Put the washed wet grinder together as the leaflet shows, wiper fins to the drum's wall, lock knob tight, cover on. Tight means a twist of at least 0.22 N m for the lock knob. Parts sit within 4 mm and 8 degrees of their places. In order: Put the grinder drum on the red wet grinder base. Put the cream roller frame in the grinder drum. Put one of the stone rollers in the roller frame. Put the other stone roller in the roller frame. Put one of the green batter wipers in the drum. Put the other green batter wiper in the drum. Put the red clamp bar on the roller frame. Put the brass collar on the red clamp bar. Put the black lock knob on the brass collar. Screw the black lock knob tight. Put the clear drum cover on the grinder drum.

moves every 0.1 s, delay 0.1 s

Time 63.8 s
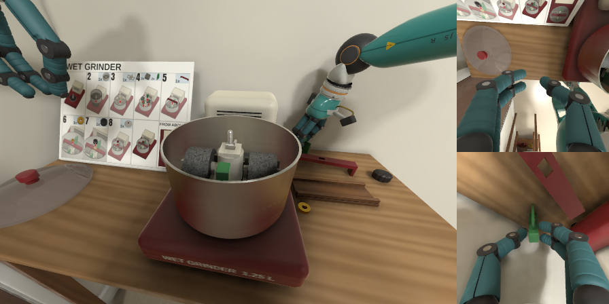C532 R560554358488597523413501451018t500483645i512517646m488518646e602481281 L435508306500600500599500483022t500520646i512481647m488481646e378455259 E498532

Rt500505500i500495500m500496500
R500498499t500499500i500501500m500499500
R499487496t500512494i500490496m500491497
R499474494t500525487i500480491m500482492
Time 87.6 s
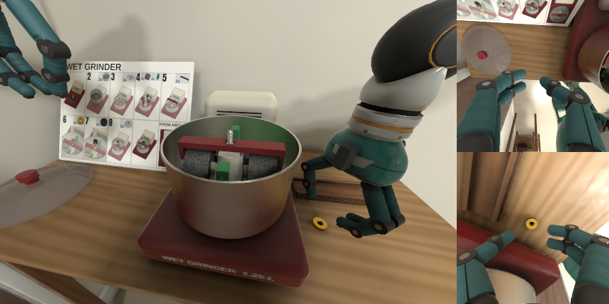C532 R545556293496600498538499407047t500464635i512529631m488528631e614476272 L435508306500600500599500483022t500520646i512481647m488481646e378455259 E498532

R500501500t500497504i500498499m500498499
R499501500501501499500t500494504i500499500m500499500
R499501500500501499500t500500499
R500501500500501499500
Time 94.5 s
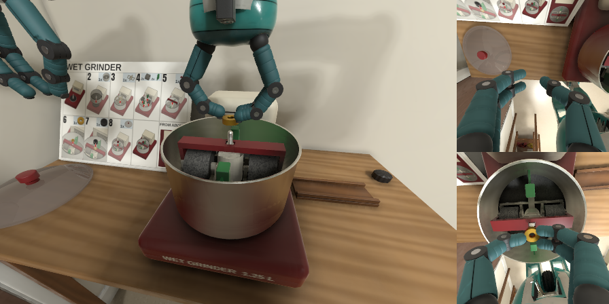C532 R502518303501600500599499483014t500482630i512513631m488513631e575461293 L435509306500600500599500483022t500520646i512481647m488481646e378455259 E498532

hold
R500500500
hold
hold
R500510500
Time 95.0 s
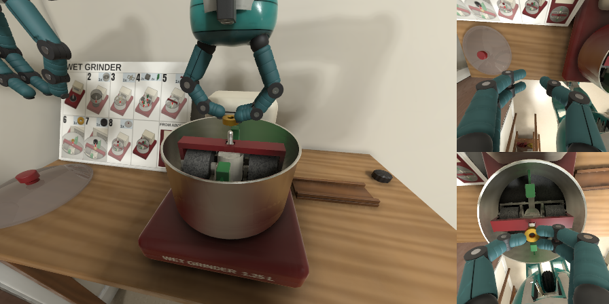C532 R502518303501600500599499483014t500482630i512513631m488513631e575461293 L435509306500600500599500483022t500520646i512481647m488481646e378455259 E498532

R499520500e500507501
R500520500
R500513500
R500507500
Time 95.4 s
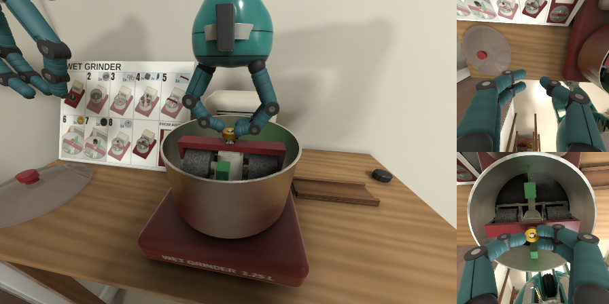C532 R502524303501600500599499483014t500482630i512513631m488513631e574463294 L435508306500600500599500483022t500520646i512481647m488481646e378455259 E498532

hold
hold
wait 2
Rt500502499i500498499m500498499
Rt500500499i500499500m500499500
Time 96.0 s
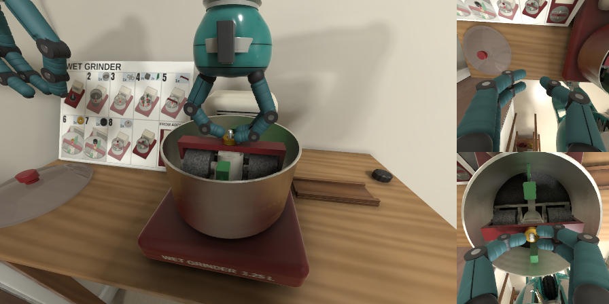C532 R502526303501600500599499483014t500482630i512513631m488513631e574464294 L435508306500600500599500483022t500520646i512481647m488481646e378455259 E498532

Rt500498500i500502500m500502500
Rt500497500i500503500m500503500
Rt500496500i500506500m500506500
Rt500494500i500509500m500509500
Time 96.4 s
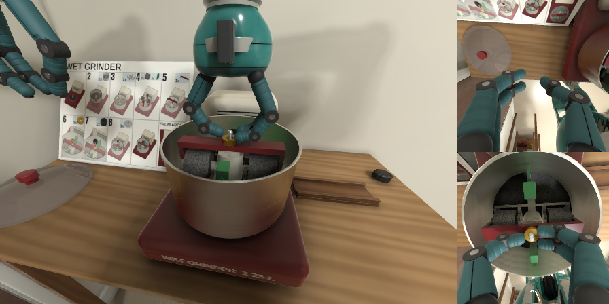C532 R502526303501600500599499483018t500480629i512514631m488515631e574464294 L435508306500600500599500483022t500520646i512481647m488481646e378455259 E498532

Rt500497500
hold
hold
hold
hold
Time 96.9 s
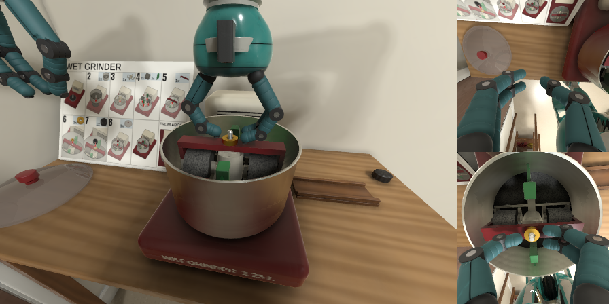C532 R502526303501600500599499483030t500476629i512523631m488523631e574464294 L435508306500600500599500483022t500520646i512481647m488481646e378455259 E498532

hold
R500492500
R500479500
R500471500500500501500
R500471500
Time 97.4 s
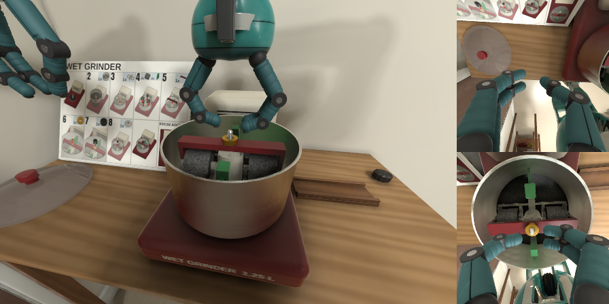C532 R502518303501600500599500483030t500476629i512523631m488523631e575460293 L435508306500600500599500483022t500520646i512481647m488481646e378455259 E498532

R500479501
R500490501
hold
hold
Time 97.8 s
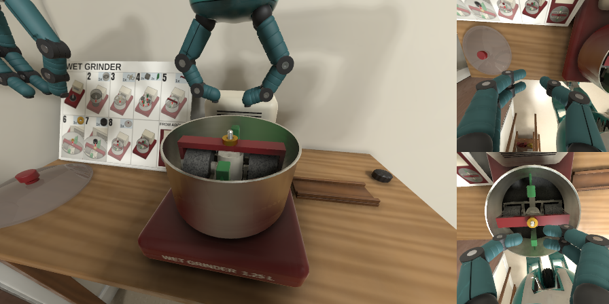C532 R501513303500600500599500483030t500476629i512523631m488523631e575457293 L435508306500600500599500483022t500520646i512481647m488481646e378455259 E498532

hold
Rt500498503i500502502m500502502
Rt500488511i500513510m500513510
Rt500472516i500531516m500531516
Rt500457513i500539514m500539514
Rt500464506i500534506m500533506
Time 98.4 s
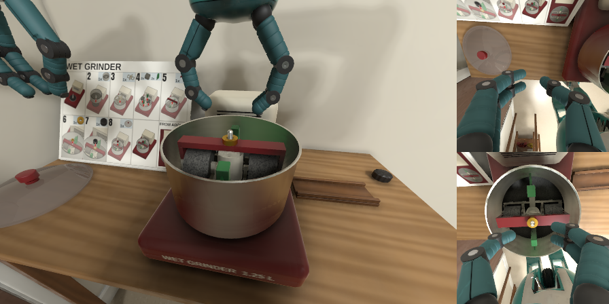C532 R501513303500600500599500483070t500457644i512543645m488544645e575457293 L435508306500600500599500483022t500520646i512481647m488481646e378455259 E498532

Rt500476499
Ri500512498m500511498
Ri500506499
hold
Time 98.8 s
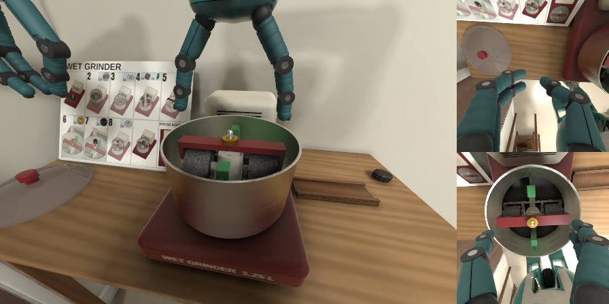C532 R501513303500600500599500483126t500426646i512572647m488571647e575457293 L435508306500600500599500483022t500520646i512481647m488481646e378455259 E498532

R508500502500499500500t500511500i500491500m500492500
R522501505500497500500t500513500i500488500m500488500
R536502508500495500500t500512500i500489500m500489500
R547503511500493500500t500508499i500490499m500490499
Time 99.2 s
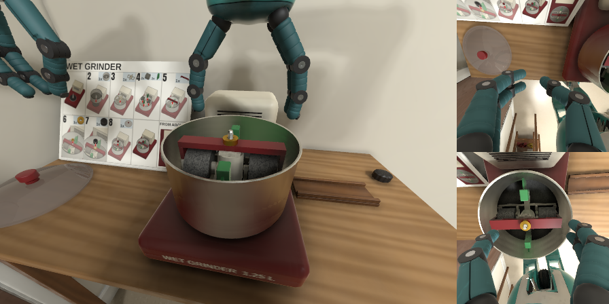C532 R508513304500600500599500486110t500436646i512563647m488563647e579457292 L435508306500600500599500483022t500520646i512481647m488481646e378455259 E498532

R553503513500492500500t500506500i500490500m500489500
R554503513500492500500t500505500i500490500m500489500
R554503513500492500500t500506500i500489500m500488500
R554504513500492499500t500507500i500489500m500489500
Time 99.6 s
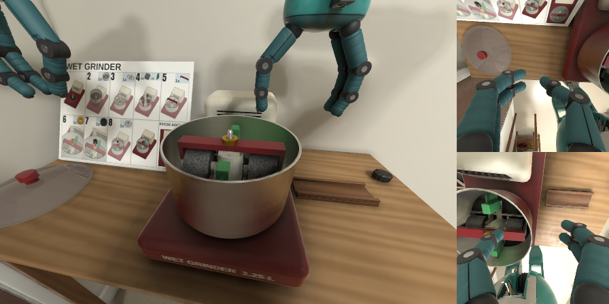C532 R531514310500600500600500498091t500444646i512552647m488551647e598458285 L435508306500600500599500483022t500520646i512481647m488481646e378455259 E498532

R554504513500492499500t500508500i500489500m500489500
R554503513500492500500t500508500i500489500m500490500e531495474
R554503513500491500500t500508500i500495500m500495500e527494474
R554503513500491499500t500509500i500495500m500496500
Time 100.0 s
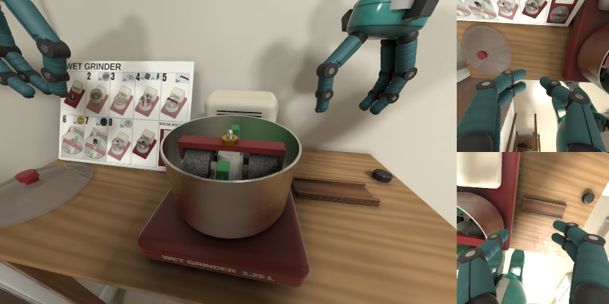C532 R554516315499600500599501511069t500453646i512539647m488538647e613457273 L435508306500600500599500483022t500520646i512481647m488481646e378455259 E498532

R555503513500492499500t500509500
R555505513500492499500t500499500i500497500m500497500
R554507513501492499500t500502499i500494499m500495499
R553512513501492500500t500501500i500499500m500499500
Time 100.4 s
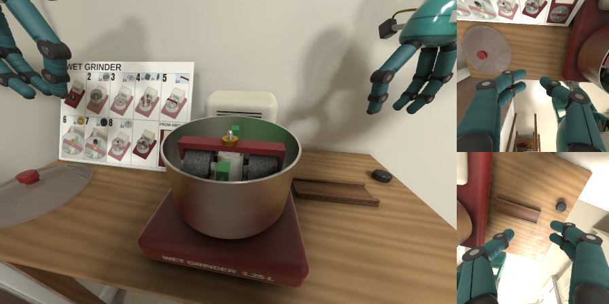C532 R581518321500600500597500524059t500459646i512535647m488534647e624457261 L435509306500600500599500483022t500520646i512481647m488481646e378455259 E498532

R548519511500492500500t500506499i500497499m500498499
R539526509500494499500t500503500i500502500m500502500
R528533507500496499500t500502500
R516539504500497500500
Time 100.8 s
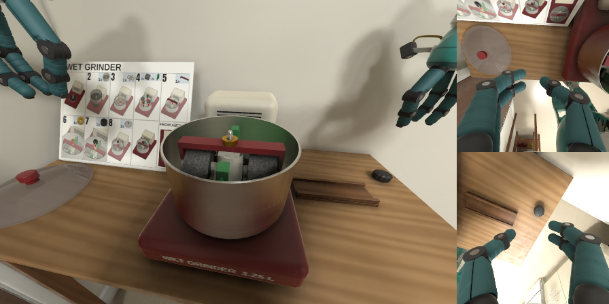C532 R597527325500600499595500533054t500463645i512534646m488534646e627459258 L435509306500600500599500483022t500520646i512481647m488481646e378455259 E498532

R507543501e499514503
R503545500
R500541500
R499534499
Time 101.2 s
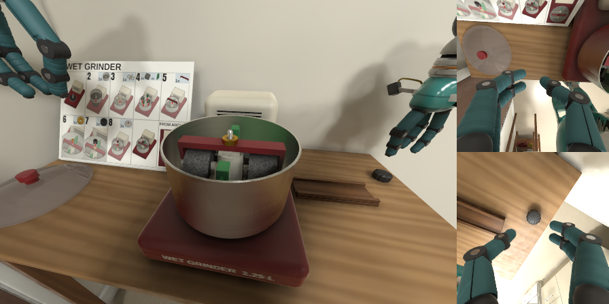C532 R601548326500600499594501535055t500463645i512535647m488535646e626468260 L435508306500600500599500483022t500520646i512481647m488481646e378455259 E498532

R500522499
R500510500
hold
hold
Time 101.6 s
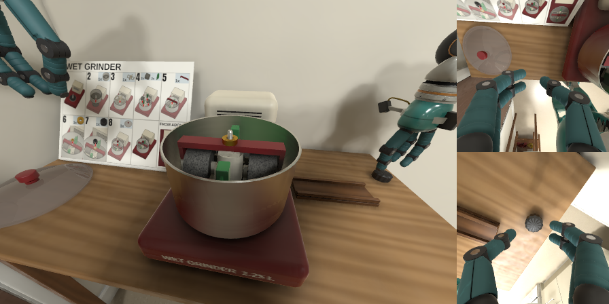C532 R601554326500600499594500534055t500463645i512535647m488535646e625471260 L435508306500600500599500483022t500520646i512481647m488481646e378455259 E498532

hold
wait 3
R500510500
R501520500501500500500t500504500i500496500m500496500
R501523500t500512500i500488500m500488500
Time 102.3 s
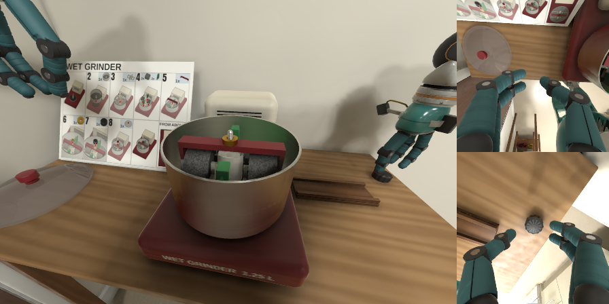C532 R601557326500600499594500535054t500464645i512535647m488535646e625471261 L435508306500600500599500483022t500520646i512481647m488481646e378455259 E498532

R500519501i500488500
R499511501t500512500i500488500m500488500
Rt500503500i500498500m500498500
Rt500513496i500491497m500490497
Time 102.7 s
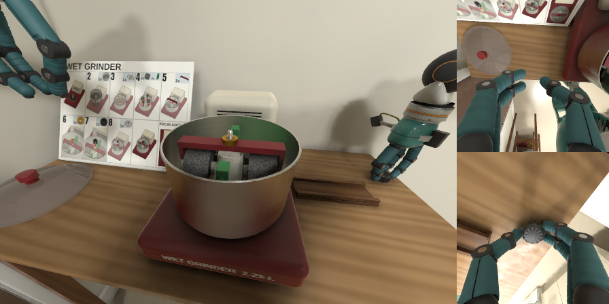C532 R601563326500600500594500534032t500475646i512523647m488524647e624476262 L435508306500600500599500483022t500520646i512481647m488481646e378455259 E498532

Rt500526489i500481493m500481493
Rt500533483i500475489m500474489
R500500500t500531484i500475490m500475490
R500498500t500531484i500473489m500473489
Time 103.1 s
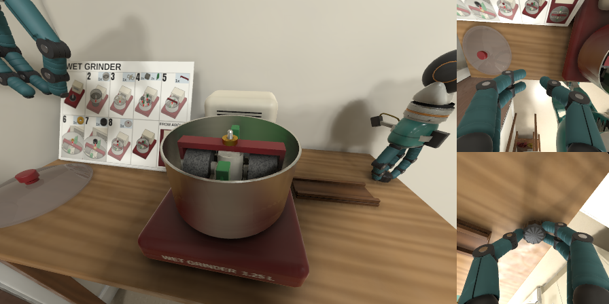C532 R601563326500600500594500534028t500478644i512522646m488523646e624476262 L435508306500600500599500483022t500520646i512481647m488481646e378455259 E498532

R500487500
R500473500
R500463500500499500500
R497459500500498500500
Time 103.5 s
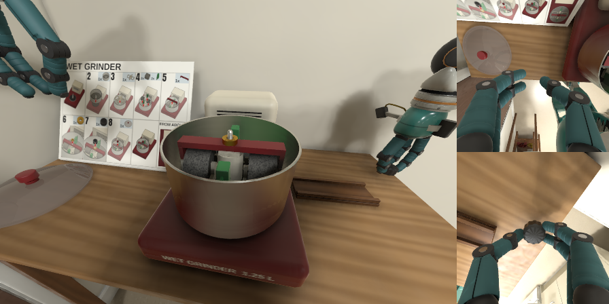C532 R601555326500600500594500535028t500478644i512522646m488523646e625473261 L435508306500600500599500483022t500520646i512481647m488481646e378455259 E498532

R489460498500494500500
R480463496500488500500
R470468493499481499500
R462472491499477499500e495488507
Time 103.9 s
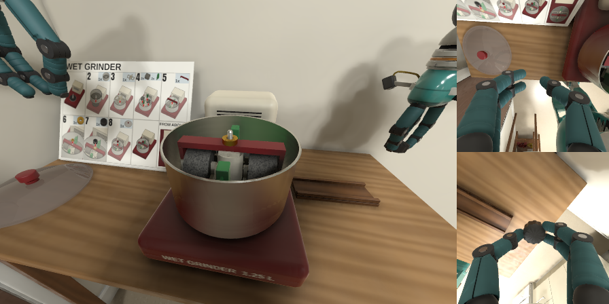C532 R595538324500600501588499547028t500478644i512522646m488523646e626465259 L435508306500600500599500483022t500520646i512481647m488481646e378455259 E498532

R456477490499474500500e492490510
R453480489499472501500
R451481489500470501500
R451485487500470500500
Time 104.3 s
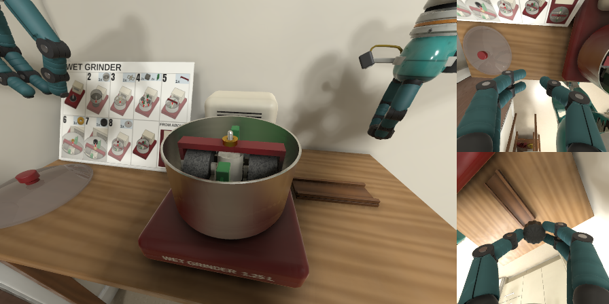C532 R575529320500600500562500578028t500478644i512522646m488523646e623461263 L435508306500600500599500483022t500520646i512481647m488481646e378455259 E498532

R451484488500470500500
R450484488499470500500
R450484488499470500500
R451484488499470500500
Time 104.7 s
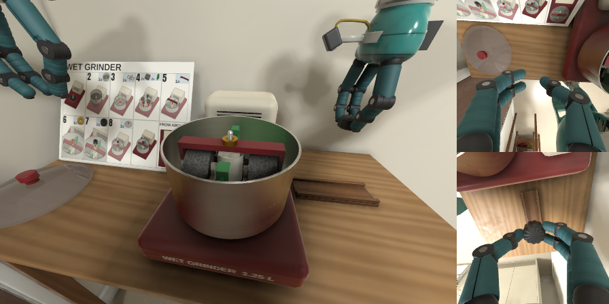C532 R553522315501600500521500598028t500478644i512522646m488523646e616461272 L435509306500600500599500483022t500520646i512481647m488481646e378455259 E498532

R451484488500471500500
R451485488500471501500e468494523
R451485488499470501500
R451485488499470500500
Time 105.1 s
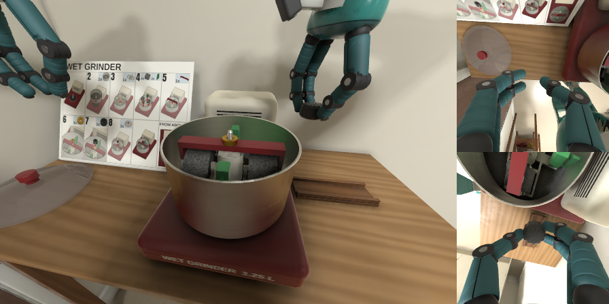C532 R532515310501600500476500597028t500478644i512522646m488523646e603459282 L435508306500600500599500483022t500520646i512481647m488481646e378455259 E498532

R451485488500471500500
R452489488500471501500
R457494489500474501500
R465500491500479500500
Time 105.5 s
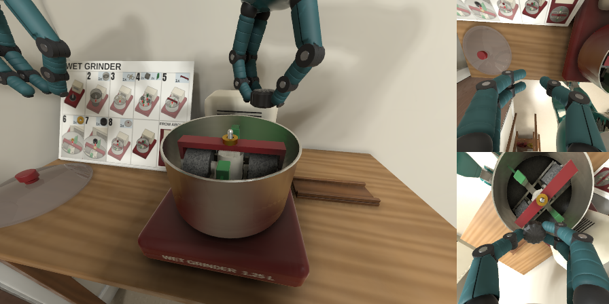C532 R511509305501600500436501577028t500478644i512522646m488523646e585458290 L435508306500600500599500483022t500520646i512481647m488481646e378455259 E498532

R477509495500486500500
R488516497500492500500
R495512499
hold
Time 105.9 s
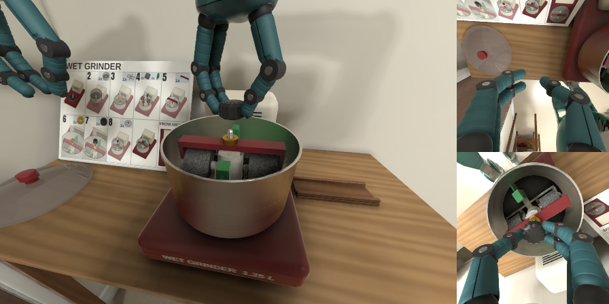C532 R502513302502600500423501564028t500478644i512522646m488523646e575460293 L435508306500600500599500483022t500520646i512481647m488481646e378455259 E498532

hold
hold
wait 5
R500502500
R500504500
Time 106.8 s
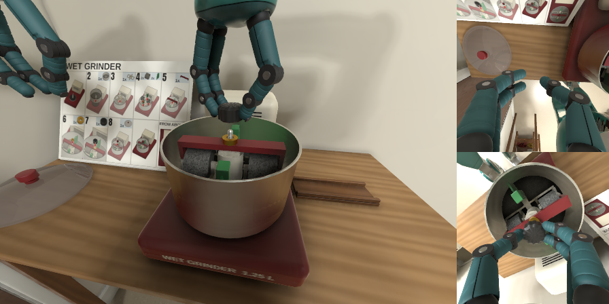C532 R502514303501600500423501564028t500478644i512522646m488523646e575461294 L435508306500600500599500483022t500520646i512481647m488481646e378455259 E498532

R499508499
R499511499
R500512500
R500511500500500501500t500530486m500472489
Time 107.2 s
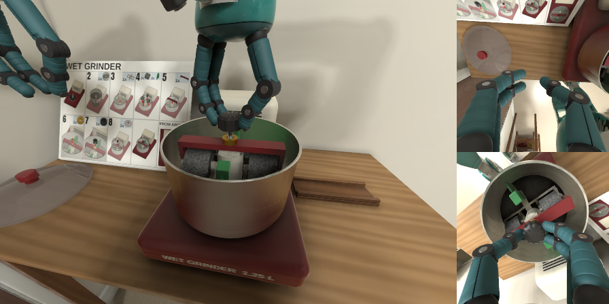C532 R502518302501600500423501564028t500478644i512522646m488523646e575463294 L435508306500600500599500483022t500520646i512481647m488481646e378455259 E498532

hold
hold
hold
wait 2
R500501499500522500500
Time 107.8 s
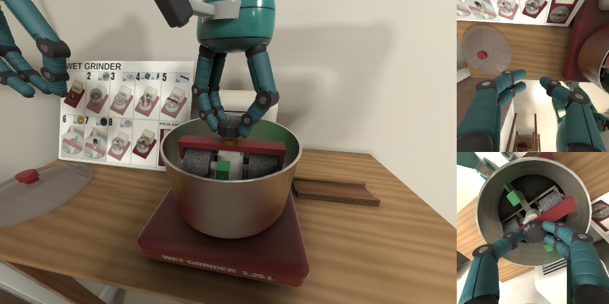C532 R502520303500600500423500564028t500478644i512522646m488523646e575464293 L435508306500600500599500483022t500520646i512481647m488481646e378455259 E498532

R500501499500544499500
R500501499499552499500
R500501499499552500500
R500501499500553500500e500497500
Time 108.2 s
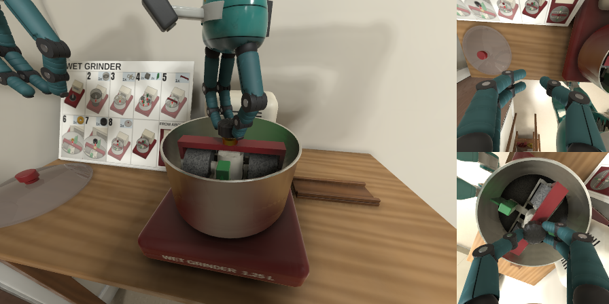C532 R501520302501600500464500593028t500478644i512522646m488523646e575464294 L435508306500600500599500483022t500520646i512481647m488481646e378455259 E498532

R500501499499553500500
R500501500499553500500
R500501500499554500500
R500501500499554500500
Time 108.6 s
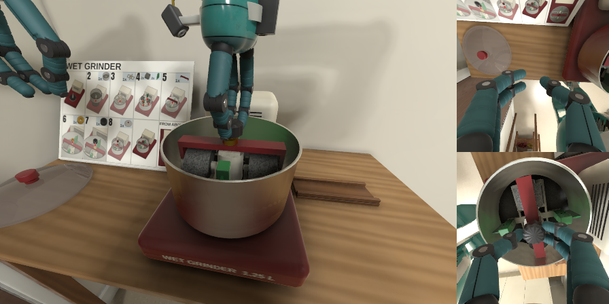C532 R501520302500600500541499591028t500478644i512522646m488522646e575463294 L435508306500600500599500483022t500520646i512481647m488481646e378455259 E498532

R500502500499553500500
R500502500499553500500
R500501500499553500500
R500501500500553500500e500497500
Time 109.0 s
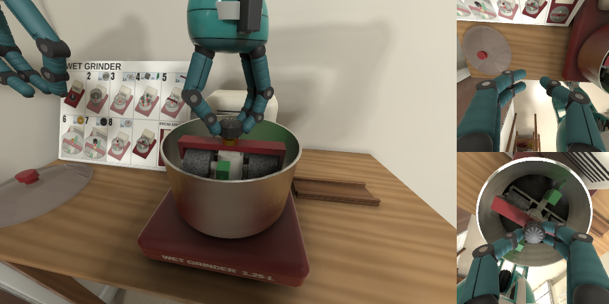C532 R501520303501600500597499526028t500478644i512522646m488522646e574464294 L435508306500600500599500483022t500520646i512481647m488481646e378455259 E498532

R501502500500553500500
R501502500500553500500
R501502500499554500500
R501502500499554500500
